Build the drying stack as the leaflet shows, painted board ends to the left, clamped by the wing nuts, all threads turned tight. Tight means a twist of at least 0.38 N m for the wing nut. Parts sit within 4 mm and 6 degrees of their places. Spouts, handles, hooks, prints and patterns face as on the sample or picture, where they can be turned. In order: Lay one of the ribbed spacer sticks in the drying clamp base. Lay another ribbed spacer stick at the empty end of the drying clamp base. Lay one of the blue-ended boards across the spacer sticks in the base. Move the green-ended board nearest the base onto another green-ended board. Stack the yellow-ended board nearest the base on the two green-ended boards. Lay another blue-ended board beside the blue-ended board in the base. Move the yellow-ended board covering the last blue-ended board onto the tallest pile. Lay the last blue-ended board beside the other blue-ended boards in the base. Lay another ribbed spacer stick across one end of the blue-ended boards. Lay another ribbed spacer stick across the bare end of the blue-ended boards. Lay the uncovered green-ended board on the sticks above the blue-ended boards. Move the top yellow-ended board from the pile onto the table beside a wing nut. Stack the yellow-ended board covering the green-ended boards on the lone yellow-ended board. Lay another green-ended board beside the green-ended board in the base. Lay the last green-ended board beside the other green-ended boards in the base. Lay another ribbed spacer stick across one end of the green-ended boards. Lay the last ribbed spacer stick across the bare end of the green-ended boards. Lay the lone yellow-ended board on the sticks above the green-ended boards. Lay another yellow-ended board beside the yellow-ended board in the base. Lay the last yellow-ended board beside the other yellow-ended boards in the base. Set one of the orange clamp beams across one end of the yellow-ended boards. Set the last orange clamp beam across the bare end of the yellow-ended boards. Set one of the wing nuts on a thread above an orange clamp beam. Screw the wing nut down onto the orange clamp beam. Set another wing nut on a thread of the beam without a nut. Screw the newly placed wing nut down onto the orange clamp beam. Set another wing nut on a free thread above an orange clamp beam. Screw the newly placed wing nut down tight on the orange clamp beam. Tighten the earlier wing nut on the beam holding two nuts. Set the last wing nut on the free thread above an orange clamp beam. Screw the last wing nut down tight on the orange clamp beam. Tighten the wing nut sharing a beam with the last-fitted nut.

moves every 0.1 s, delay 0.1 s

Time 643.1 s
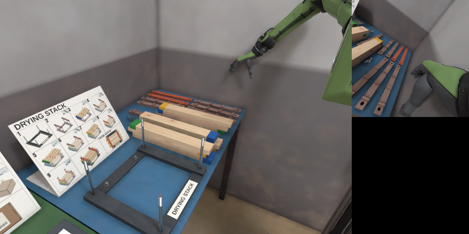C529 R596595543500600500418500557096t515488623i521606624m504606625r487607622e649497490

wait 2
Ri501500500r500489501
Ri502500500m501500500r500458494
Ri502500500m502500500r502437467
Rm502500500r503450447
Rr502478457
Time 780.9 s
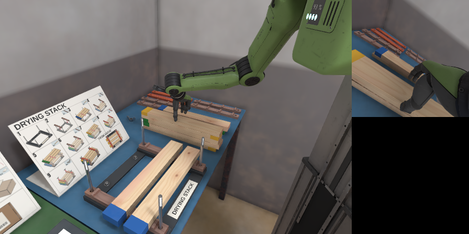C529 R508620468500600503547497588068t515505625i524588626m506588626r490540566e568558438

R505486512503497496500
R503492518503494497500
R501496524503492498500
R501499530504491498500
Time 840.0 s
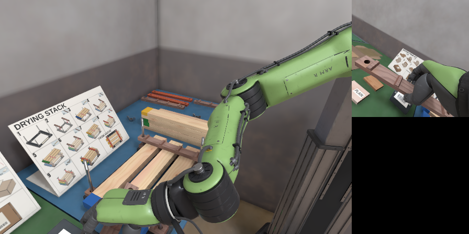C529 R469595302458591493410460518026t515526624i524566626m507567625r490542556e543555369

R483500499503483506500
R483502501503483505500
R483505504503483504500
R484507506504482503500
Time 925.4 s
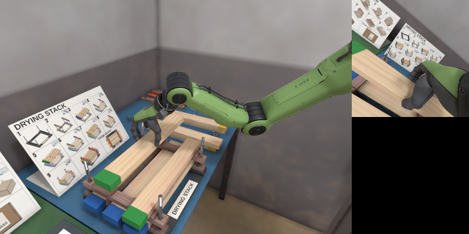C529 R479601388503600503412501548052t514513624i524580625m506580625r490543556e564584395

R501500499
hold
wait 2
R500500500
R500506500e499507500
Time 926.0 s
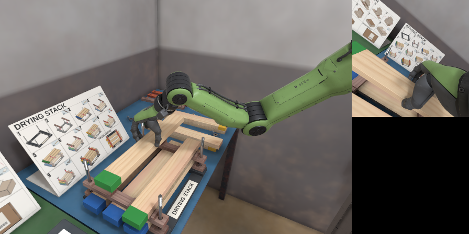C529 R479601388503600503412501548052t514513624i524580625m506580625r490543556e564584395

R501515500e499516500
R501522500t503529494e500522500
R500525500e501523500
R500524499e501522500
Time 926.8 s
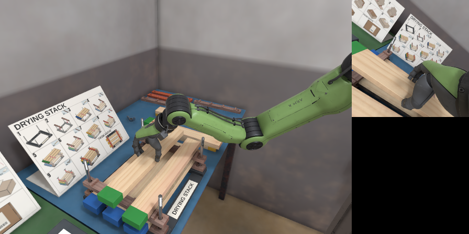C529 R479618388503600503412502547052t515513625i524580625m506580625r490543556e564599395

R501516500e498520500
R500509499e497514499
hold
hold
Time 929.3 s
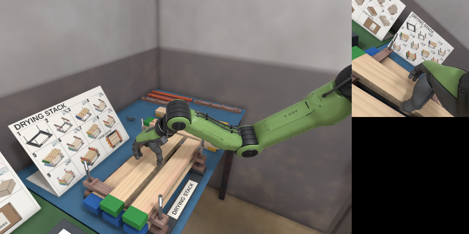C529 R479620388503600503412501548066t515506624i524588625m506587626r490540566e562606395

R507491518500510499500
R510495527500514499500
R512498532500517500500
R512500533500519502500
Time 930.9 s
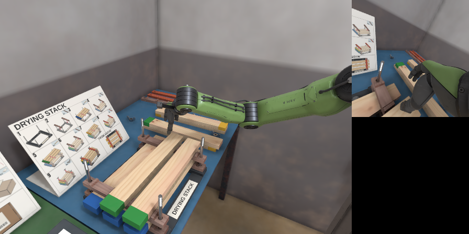C529 R495615436481597513494486599066t515506624i524588625m506587626r490540566e573597424

R510502522502514505500
R508503515502510503500
R505502507
hold
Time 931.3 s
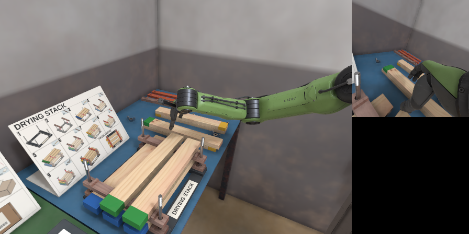C529 R499616444477595520513483598066t515506624i524588625m506587626r490540566e576595429

hold
R500500500
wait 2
B502500495
B509500481
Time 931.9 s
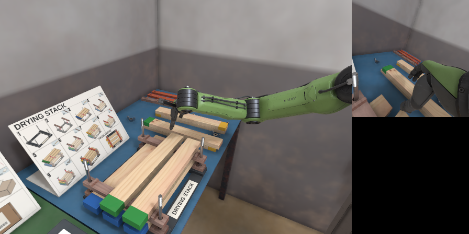C529 R499616444477595520513482598066t515506624i524588625m506587626r490540566e576594429

B517499463
R499501501500501500500 B523499450
B524499448
B520499457
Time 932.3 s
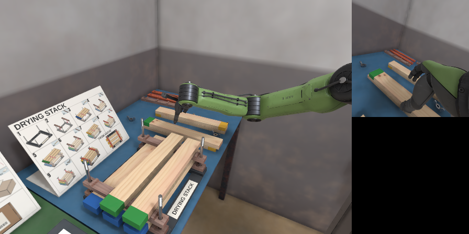C529 R505616459480595523524482595066t515506624i524588625m506587626r490540566e579594434

B512500473
R501498499
R501498498
hold
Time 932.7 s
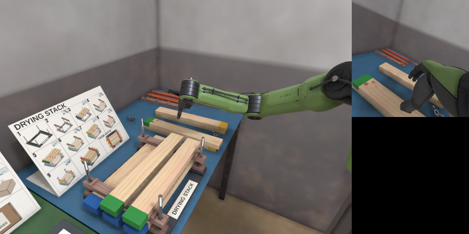C529 R509616467482595524531483593066t515506624i524588625m506587626r490540566e582594438

hold
R499501500
hold
hold
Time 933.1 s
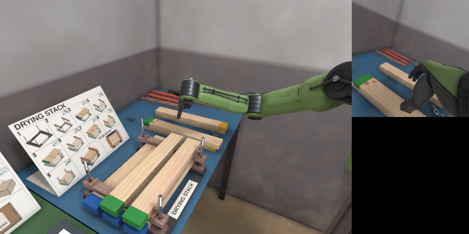C529 R509616467481595524531483594066t515506624i524588625m506587626r490540566e582594438

hold
R499509502497502497500t500498500i500501500m500502500
R499520503493505494500
R498528503490508493500
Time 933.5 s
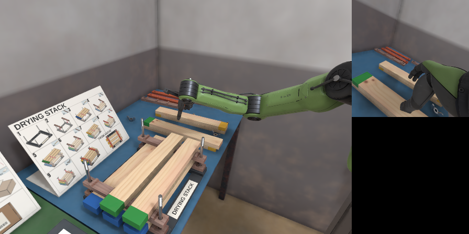C529 R509618467485597521532485593068t515506624i524588625m506588626r490540566e581595437

R498532502489509492500
R499533500488510492500
R500531498489510493500
R500525498493506496500
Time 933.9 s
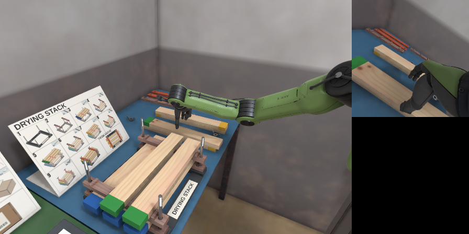C529 R509632467498600505544496590069t515505624i524588625m506589625r490540566e573597430

R500519499497502499500
R500515500
R501514500
R500508500
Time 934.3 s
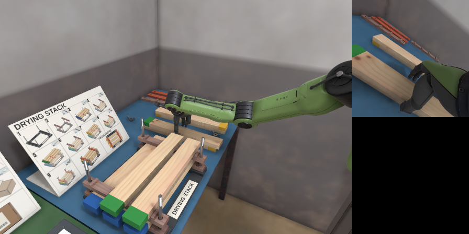C529 R509641467500600500547500588069t515505624i524588625m506589625r490540566e569597427

hold
R500500500500500500500
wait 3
Rt500505500i500495500m500495500
R500499499
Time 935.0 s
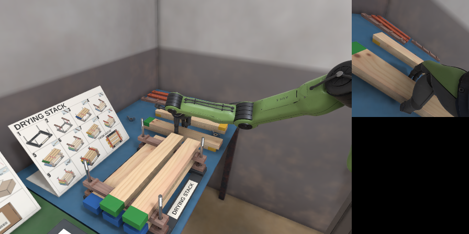C529 R509642467500600500547500588069t515505624i524588625m506589625r490540566e570598426

Ri500495500m500495500
Rt500504500i500495500m500495500
R500500500t500504500i500495500m500495500
Rt500504500i499500500m500495500
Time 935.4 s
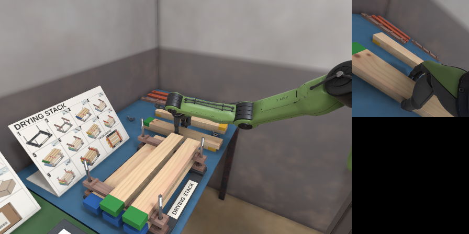C529 R509642466500600500547500588057t515510624i524582625m506582626r490540566e570598426

Rt500499500i499500500m500499500
Rt500510500i499495500m500496499r500500499
Rt501521498i499489499m500491498r500500497
Rt502529495i499486498m499487497
Rr500500497
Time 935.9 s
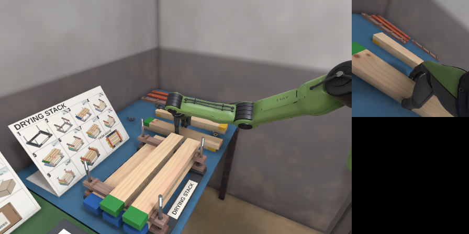C529 R509642466500600500547500588053t515512625i523580626m507581625r490540565e570598426

Rt502528494i499485498m499485496r500500497
Rm500485496r500500497
Rr500500497
hold
R500495500r500501497
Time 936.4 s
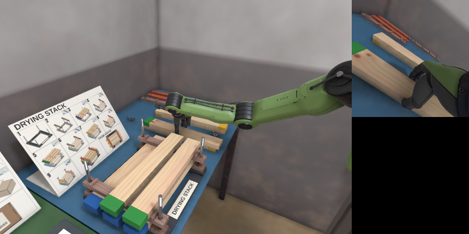C529 R509642466500600500547500588052t515513625i523580625m506580625r490540560e570598426

R500486500
R499478500502499501500
R500474499504497502500r500501499
R497475495504494503500
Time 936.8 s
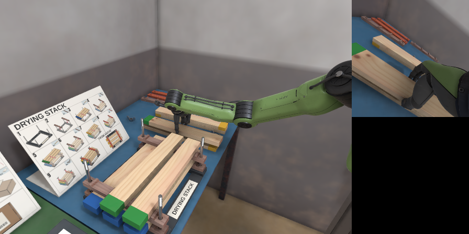C529 R509637467500600501547499588052t515513625i523580626m506580625r490541557e570597428

R492477491503491504500
R486478487501488504500r500501499
R480476483499485503500
R476474484498483502500
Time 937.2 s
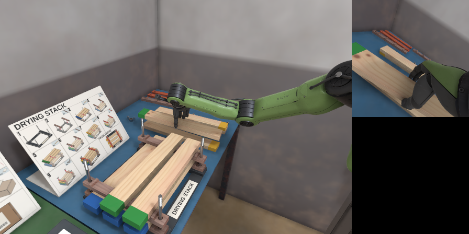C529 R505628464494600506535497594052t515513625i523580626m506580625r490542557e572597429

R474473489497482500500
R474471496497482499500
R475470502498483498500
R477469506499483498500
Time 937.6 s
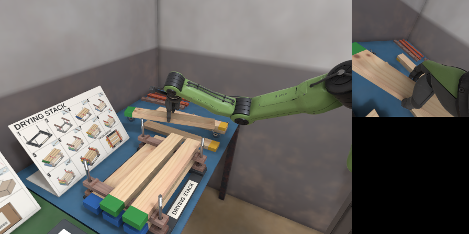C529 R496618459493600501513500599052t515513625i523580626m506580625r490543556e566593428

R478468508499483497500
R478467508500482498500
R479468506501482499500
R480469502501483499500
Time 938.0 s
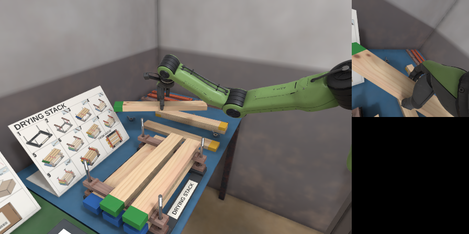C529 R485603462497600497484502599052t515513625i523580626m506580625r490543556e557584427

R480471497501484500500
R482477494501486501500
R487486492501491501500
R493493494501495501500
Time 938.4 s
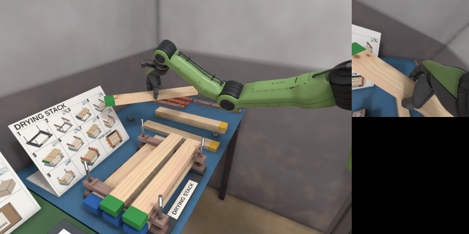C529 R477592463499600498463502593052t515513625i523580626m506580625r490543556e551577425

hold
R500498499
hold
hold
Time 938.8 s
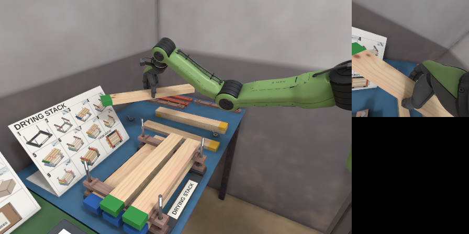C529 R474590461498600499457500590052t515513625i523580626m506580625r490543556e550576424

hold
hold
B500500505
B500500514
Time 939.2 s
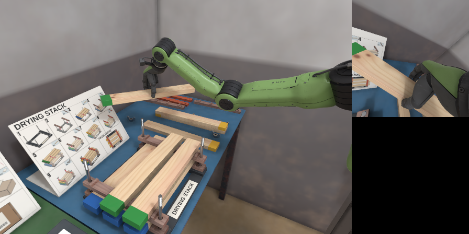C529 R474590461498600499457500590052t515513625i523580626m506580625r490543556e550576424

B500500525
R499499498 B500500535
B500500544
R500498498 B500500552
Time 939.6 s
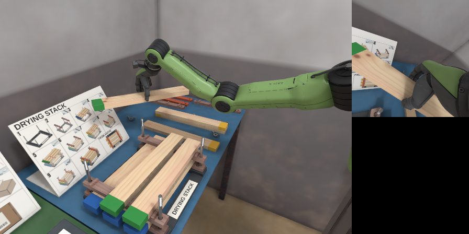C529 R466590450498600498451500587052t515513625i523580626m506580625r490543556e545576418

R501498498500500500500 B500500559
B500500566
R500499498 B500500572
B499500576
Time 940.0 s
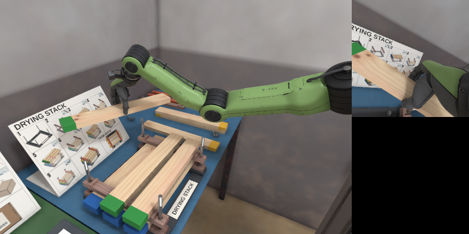C529 R449590418498600498437501577052t515513625i523580626m506580625r490543556e532576400

B499500578
B500500580
B500500581
B500500581
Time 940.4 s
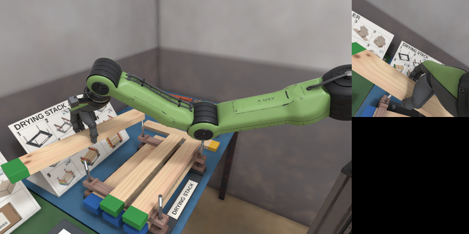C529 R435590372499600497420501561052t515513625i523580626m506580625r490543556e519576374

B499500579
B499500575
B500500570
B500500565
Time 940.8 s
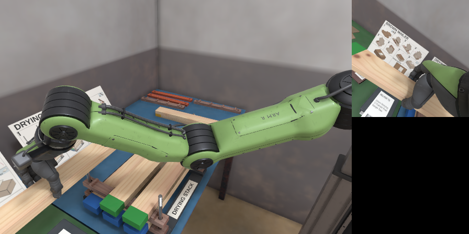C529 R432590324499600497408501540052t515513625i523580626m506580625r490543556e514576346

R500499500 B500500558
B499500550
B500500541
R500498502 B500500532
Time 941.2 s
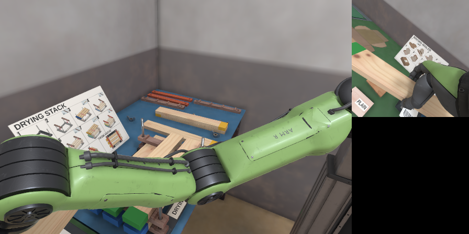C529 R437590288500600497403501523052t515513625i523580626m506580625r490543556e514576324

B500500522
B499500512
R500498502 B497500504
B490500500
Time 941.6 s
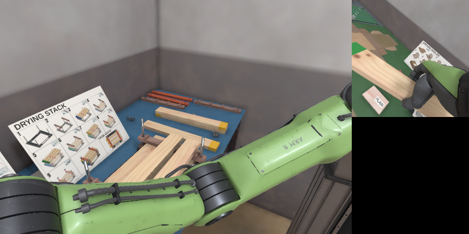C529 R441590274500600497401501516052t515513625i523580626m506580625r490543556e515576315

B478500499
B465500500
B454500501
B445500501
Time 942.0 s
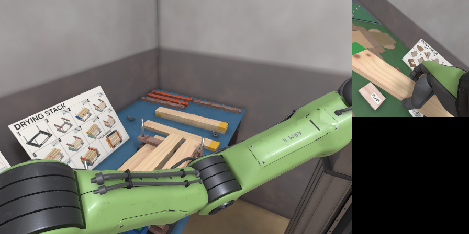C529 R444591282500600498401501517052t515513625i523580626m506580625r490543556e519576323

B439500501
B436500501
B436500501
B438500500
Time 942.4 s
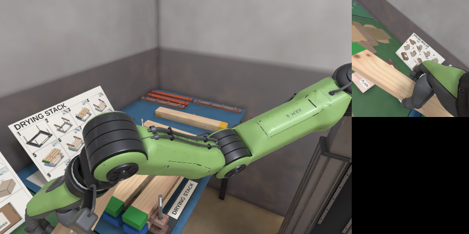C529 R456590305500600497401501517052t515513625i523580626m506580625r490543556e530576346

B442500500
B449500499
B458500499
B469500499
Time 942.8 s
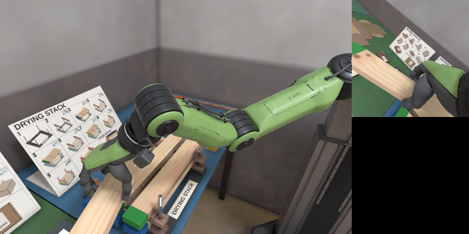C529 R468590328500600497401500517052t515513625i523580626m506580625r490543556e542576368

B482500500
B494500498
B500500487
B501500469
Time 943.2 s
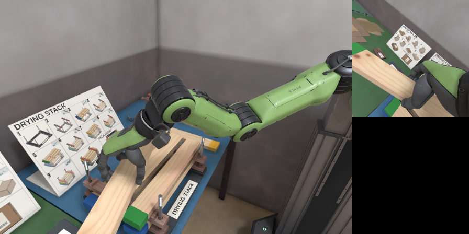C529 R472590336500600497401500517052t515513625i523580626m506580625r490543556e546576376

R500499503 B500500451
R500497506 B500500440
R500498504500500500500 B500500435
B500500436
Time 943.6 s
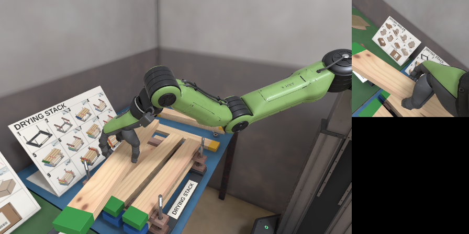C529 R466590361500600498404500529052t515513625i523580626m507580625r490543556e544576392

B500500442
R501498499 B500500453
B500500469
R501498498m499486497
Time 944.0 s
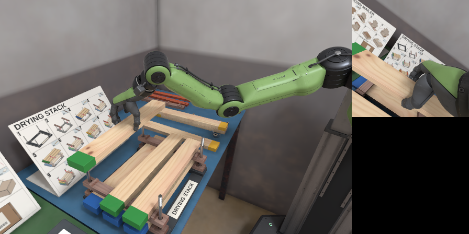C529 R462590397499600498411501545052t515513625i523580626m506580625r490543556e545576413

R501499496
hold
hold
hold
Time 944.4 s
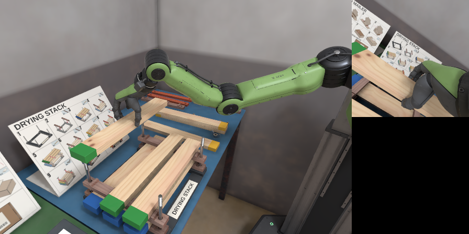C529 R462590400499600497412501547052t515513625i523580625m506580625r490543556e546576415

hold
hold
hold
R500514498
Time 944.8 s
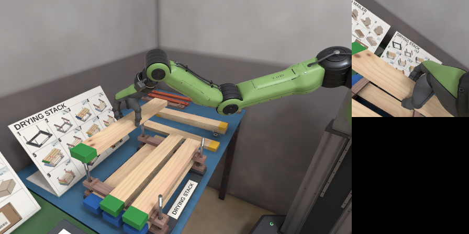C529 R463590400499600497412501547052t515513625i523580625m506580625r490543556e546576415

R499530496501500500500
R499544495
R500550495501499500500
R501550497
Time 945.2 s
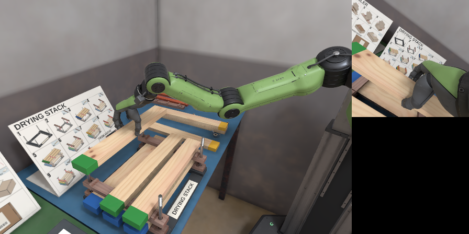C529 R462601399499600498412500547052t515513625i523580625m506580625r490543556e548581415

R502543499
R502531500
R501520500
R500508500
